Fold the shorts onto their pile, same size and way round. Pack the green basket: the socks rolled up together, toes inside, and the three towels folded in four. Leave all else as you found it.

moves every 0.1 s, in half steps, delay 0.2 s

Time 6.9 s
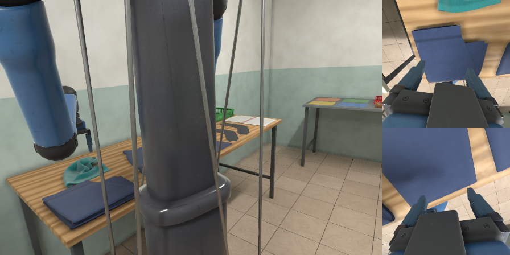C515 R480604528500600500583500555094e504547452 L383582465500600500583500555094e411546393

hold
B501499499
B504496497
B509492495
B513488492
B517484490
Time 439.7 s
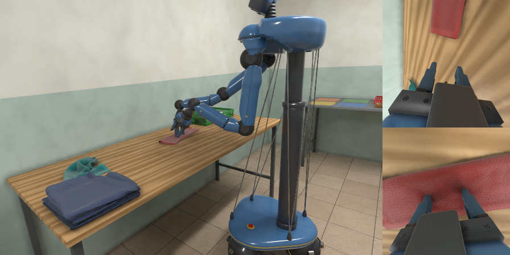C515 R473627663493600506546498589071e555552656 L470602597445579528570562465045e572588559

R502508499500500500496
hold
R503510501501500497503
hold
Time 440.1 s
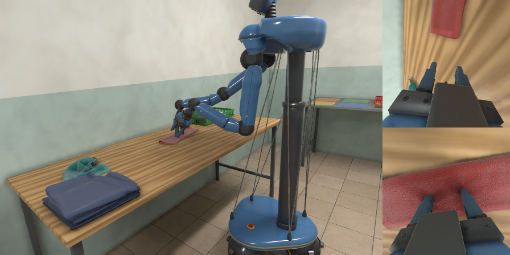C515 R472627663492600505545499589067e555553656 L470602597445579528570562465045e572588559

hold
hold
R503508503502502499493
R504508505502502499490
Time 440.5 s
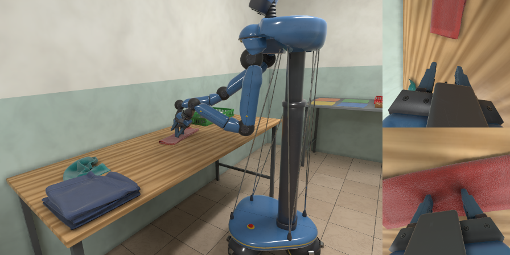C515 R472627663493600505545498589070e554552656 L470602597445579528570562465045e572588559

R504510505502500499490
R505510507502500499490
R507508506501500497490
R507508506501500497490
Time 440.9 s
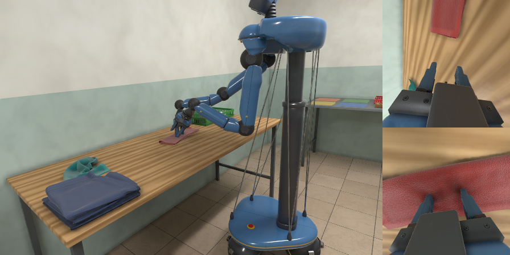C515 R472627663493600506545498589060e555553656 L470602597445579528570562465045e572588559

R507510506502500499490
R507508506
R507508508499500498490
R507510506499500498490
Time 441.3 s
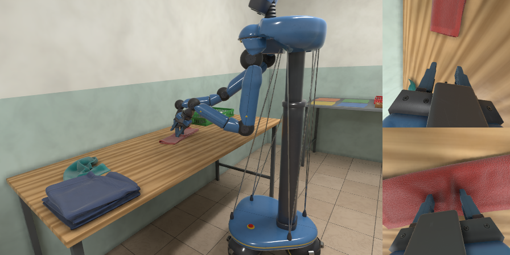C515 R473627663493600506545498589055e555553656 L470602597445579528570562465045e572588559

R505508507502500499490
R505508507502500499490
R504508505501500497490
R506508504501500497490
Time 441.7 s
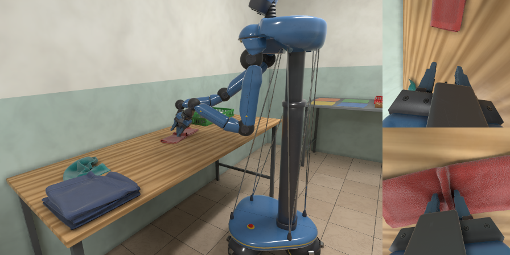C515 R473627665493600506545498589031e556554657 L470602597445579528570562465045e572588559

R506508504502500499490
R507508506500500500490
R507508506499500498492
R504508505501500497494
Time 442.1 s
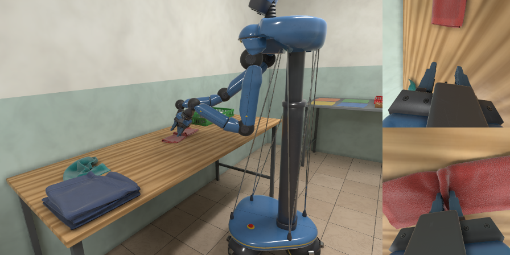C515 R474627665493600506545498589017e556554657 L470602597445579528570562465045e572588559

R503508503502500499495
R503508503500500500495
hold
hold
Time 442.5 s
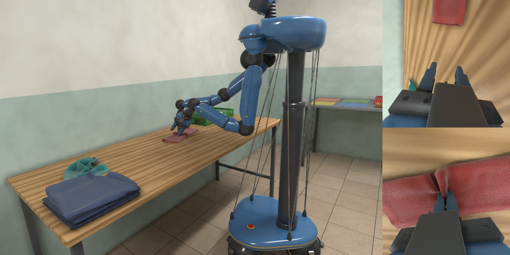C515 R474627666493600506545498589008e557555657 L470602597445579528570562465045e572588559

hold
R505498502e502492499 L501490502e500490500
R505482502e502476499 L501474502e500474500
R503464501e500462500 L500460500e498462501
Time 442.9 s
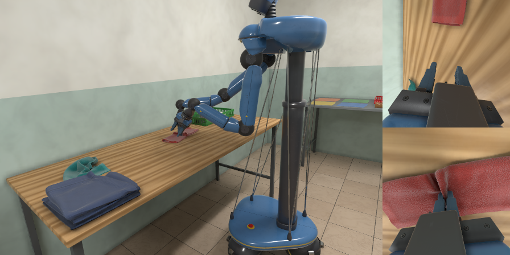C515 R474626666493600506545498589008e557554658 L470601597445579528570562465045e572588559

R502450499e500458500 L500450500e496458501
R502448499e500458500 L502448499e496458501
R500452500e500458500 L502452499e498458501
R500460500e500458500 L500460500e500460500
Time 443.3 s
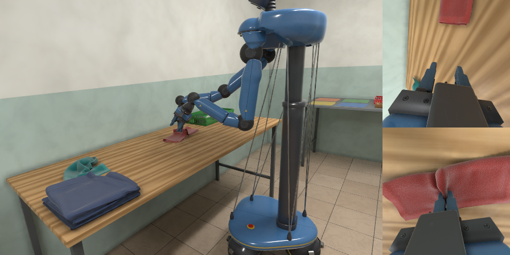C515 R474617666493600506545498589008e557546658 L470591597445579528570562465045e571579559

R500472500e497456499 L498472501e504460499
R500488500e496470500 L500488500e506476498
R500496500
hold
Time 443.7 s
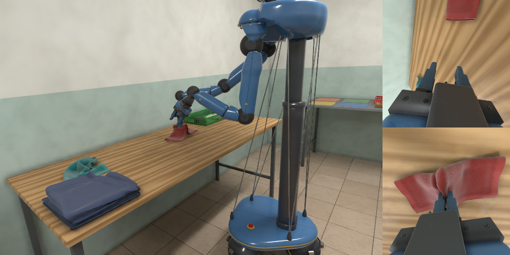C515 R474611666493600506545498589008e557537658 L470585597445579528570562465045e572571559

hold
hold
hold
hold
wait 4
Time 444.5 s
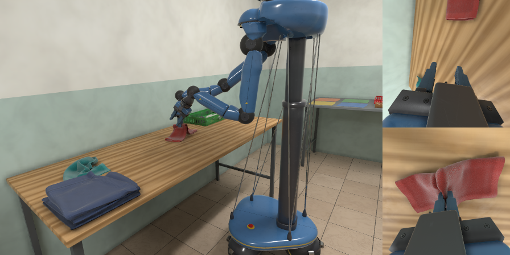C515 R474611666493600506545498589008e557537658 L470585597445579528570562465045e572571559

hold
R500490500
R500480500
R502468499
R502460499
R500452500
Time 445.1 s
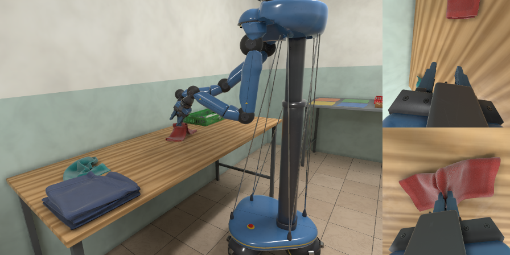C515 R474607666493600506545498589008e558539657 L470585597445579528570562465045e572571559

R500444500
R500444500
R500444500
R500444500
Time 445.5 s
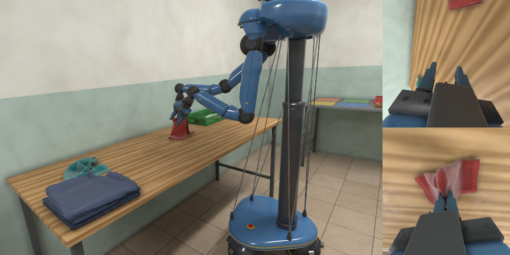C515 R474595666493600506545498589008e558539657 L470585597445579528570562465045e572571559

R501446502500502500500
R501448508
R503448514501504502500
R504448518499504503500
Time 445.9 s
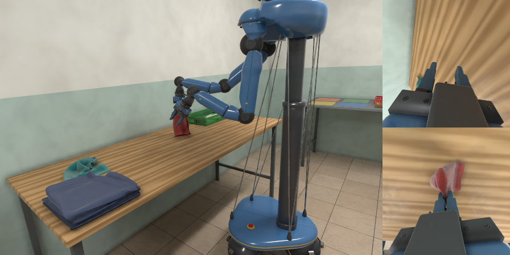C515 R474583667493600506546498589008e557538658 L470585597445579528570562465045e572571559

R506450523500506504500
R509450529500508504500
R509452531498508505500
R506458528498506505500
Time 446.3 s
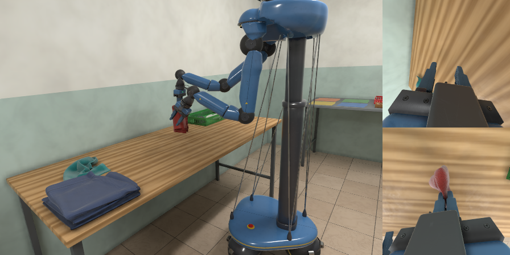C515 R476572672490599506549500587008e558538660 L470585597445579528570562465045e572571559

R506468523500506504500
R504476518
R504486511499504503500
R501492504
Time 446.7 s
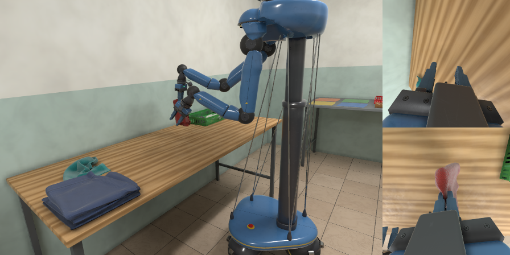C515 R477565677487599505552502585008e558538663 L470585597445579528570562465045e572571559

R500498500
hold
hold
hold
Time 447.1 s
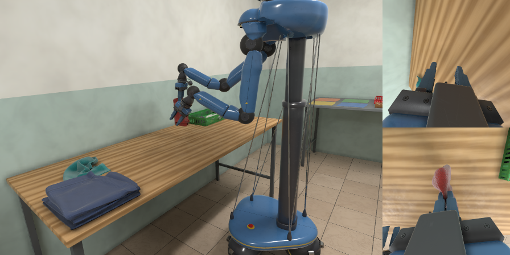C515 R477564677486599505553503585008e558538664 L470585597445579528570562465045e572571559

hold
hold
hold
hold
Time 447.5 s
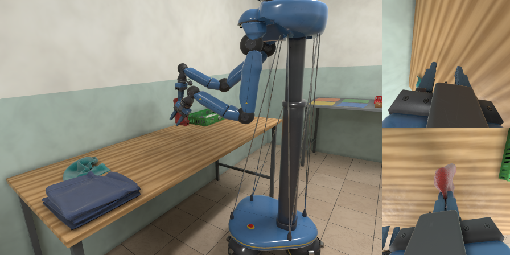C515 R477564677486599505553503585008e558538664 L470585597445579528570562465045e572571559

hold
hold
hold
hold
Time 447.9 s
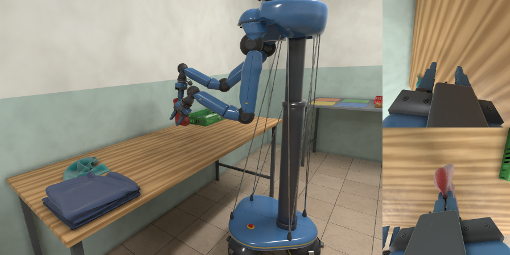C515 R477564677486599505553503585008e558538664 L470585597445579528570562465045e572571559

hold
hold
hold
hold
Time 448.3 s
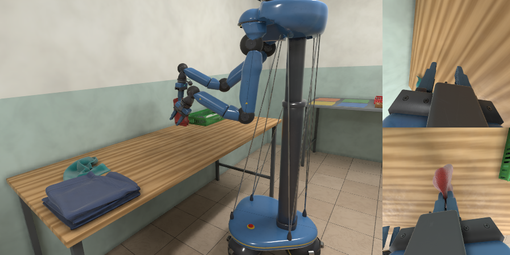C515 R477564677486599505553503585008e558538664 L470585597445579528570562465045e572571559

B498495502
B496487505
R503498503 B494478507
B492471509
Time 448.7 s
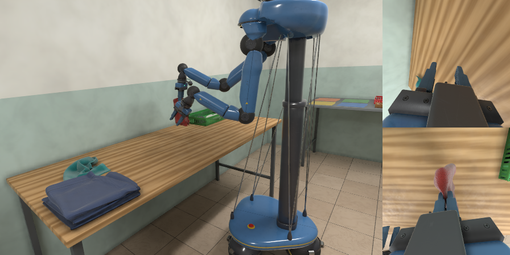C515 R478564678487599505553503585008e559538665 L471585597445579528571561465045e574571560

B489464512
L504496505498500501500 B488458514
L503498501 B487454515
B486451517
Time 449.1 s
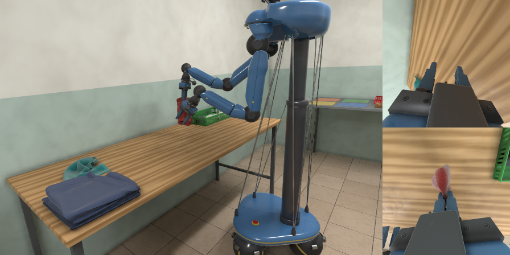C515 R486564685486599505550503587008e567538675 L483585604444579526572561467045e586571570

B485448518
B486447518
B486447517
B486449517
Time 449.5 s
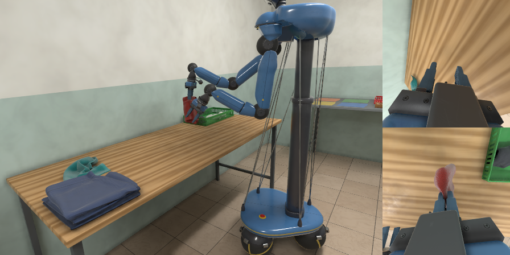C515 R496564694486599504546503589008e576538685 L496585613443579523573561471045e599571582

B486452516
R499500496500498500500 B487455515
B488460514
B490466512
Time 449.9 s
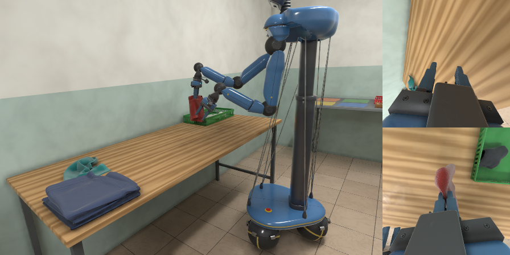C515 R508564706486599503541503591008e590538704 L513585625442579520575561475045e619571602

B492473509
B495480507
B497488504
R497500497
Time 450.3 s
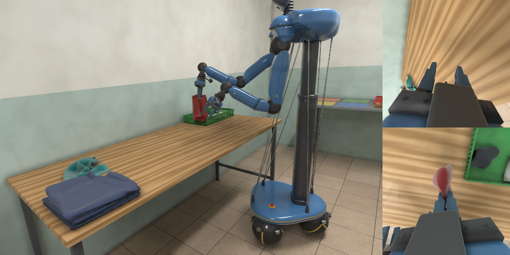C515 R514564712485599502538503592008e596538712 L521584632441579518575562477045e628571612

hold
hold
hold
hold
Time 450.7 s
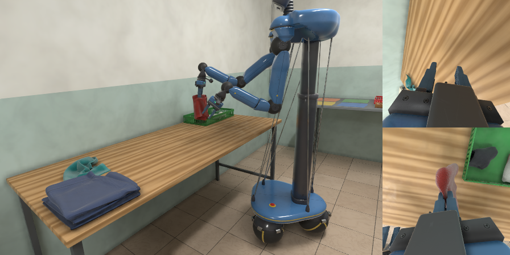C515 R514564712486599503538503593008e596538713 L521585632441579518576561477045e629571613

hold
hold
hold
hold
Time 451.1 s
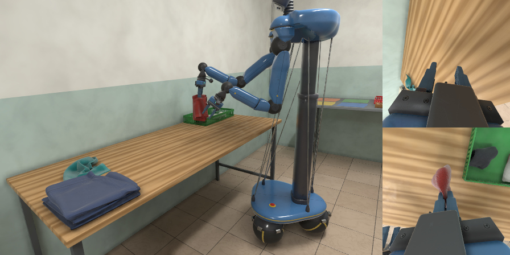C515 R514564713486599502538503593008e596538713 L522585632441579518576561477045e629571613

hold
hold
hold
hold
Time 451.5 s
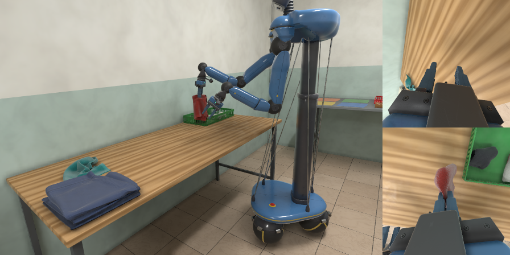C515 R514564713486599503538503593008e596538713 L521585632441579518576561477045e629571613

hold
hold
hold
hold
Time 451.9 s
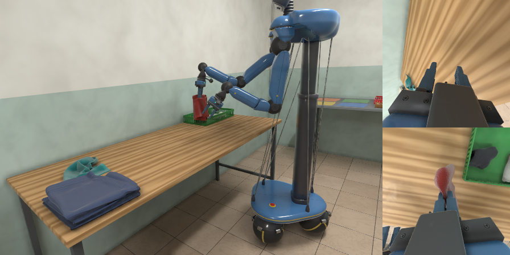C515 R514564713486599502538503593008e596538713 L522585632441579518576561477045e629571613

hold
hold
hold
hold
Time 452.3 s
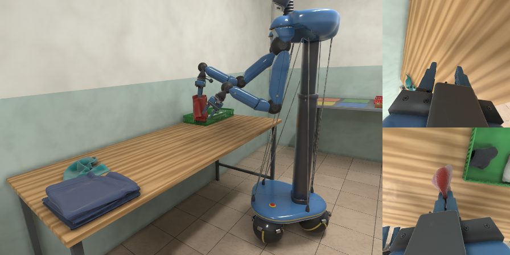C515 R514564713486599503538503593008e596538713 L522585632441579518576561477045e629571613

hold
hold
hold
hold
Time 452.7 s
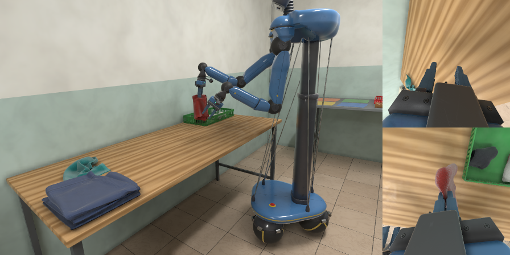C515 R514564713486599503538503593008e596538713 L522585632441579518576561477045e629571613

hold
hold
R496496508499500503500
R494492517498504505500
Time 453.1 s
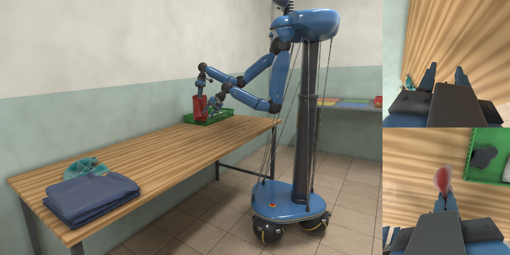C515 R514564713486599503538503593008e596538713 L522585632441579518576561477045e629571613

R490490529496506508500
R489488538495506508500
R488486547493508511500
R489484551493510511500
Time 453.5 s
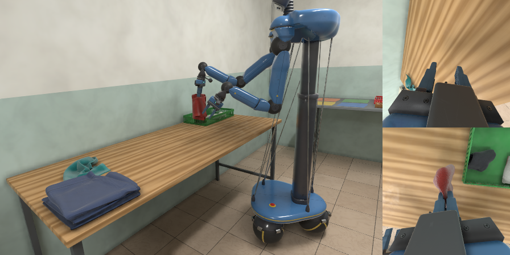C515 R512562719481598501542507591008e596538717 L522585632441579518576561477045e629571613

R494488551493512511500
R498490552491512510500
R504496550490510508500
R507498548491510505500
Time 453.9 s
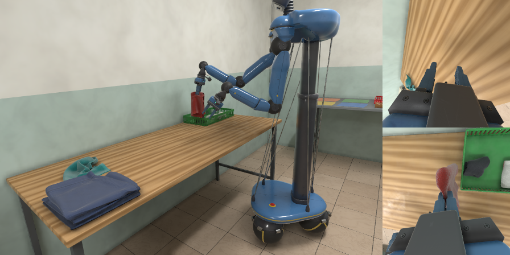C515 R510560729474597498547514587008e597538721 L522585632441579518576561477045e629571613

R514498548491510505500
R516498549491510505500
R520500552493508505500
R521498552493508503500
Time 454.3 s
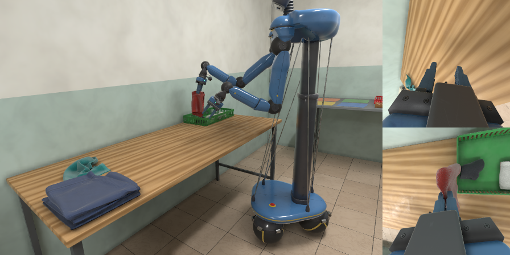C515 R513559741469595493553523581008e600541730 L522585632441579518576561477045e629571613

R524498549491506503500
R526500548493506503500
R530502546493506503500
R529500545493504505500
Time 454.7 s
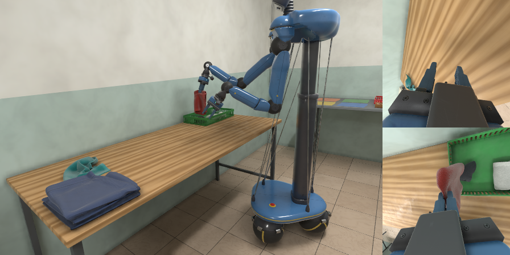C515 R517559751467594490556528578008e603542735 L522585632441579518576561477045e629571613

R531502544493504503500
R532506541494504502500
R532508541494502502500
R532508541494502502500
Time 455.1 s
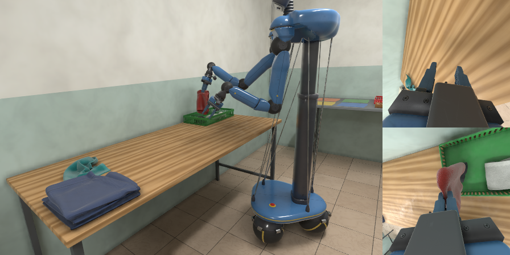C515 R524560761465593486558533575008e608545740 L522585632441579518576561477045e629571613

R532510541493502503500
R531512542493500503500
R531514542494500502500
R531516538494500502500
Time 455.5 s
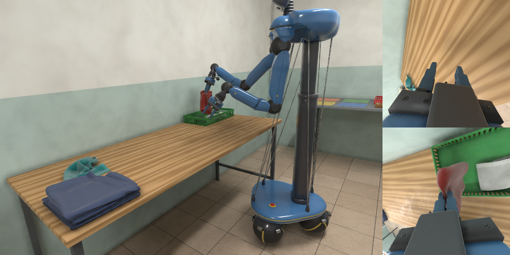C515 R531562770463591483558537573008e613547745 L522585632441579518576561477045e629571613

R526516531494500502500
R521514527494500502500
R515510518
R511506511
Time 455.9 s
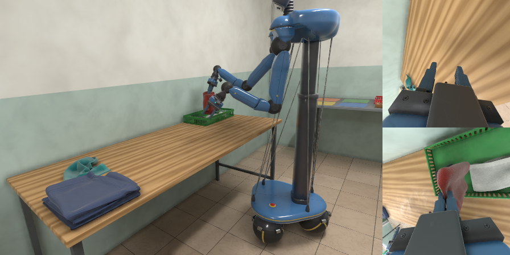C515 R537566779462590479557541571008e618549750 L522585632441579518576561477045e629571613

R504502505499500503500
hold
hold
hold
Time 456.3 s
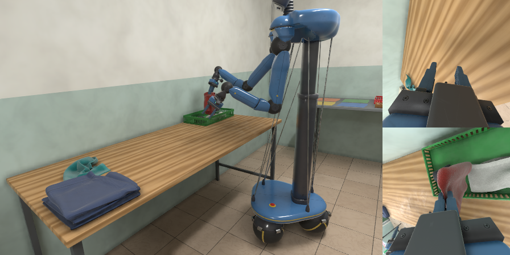C515 R539567781461589478556542571008e619550750 L522585632441579518576561477045e629571613

hold
hold
hold
hold
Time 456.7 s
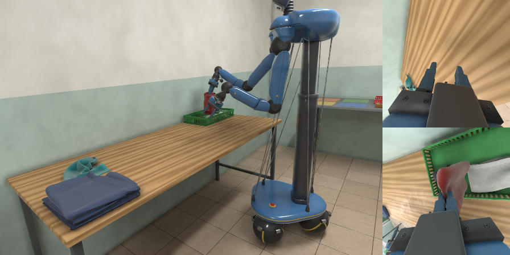C515 R539567781461589478556542571008e619550750 L522585632441579518576561477045e629571613

hold
hold
hold
hold
